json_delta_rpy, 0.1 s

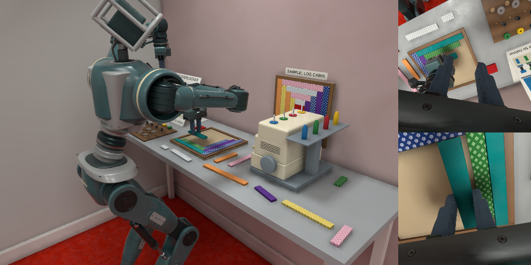R 378 32 71, 1 -1 -100, -100 1 -1, 23. L 289 157 356, 0 0 -100, 59 80 0, 32. Base. Camera -466 -1069 610, 57 73 -36, 78 -63 -3

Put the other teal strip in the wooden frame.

{"right": {"position": {"x": 0.2, "y": 0.4, "z": -0.3}, "grip": 0.00}}
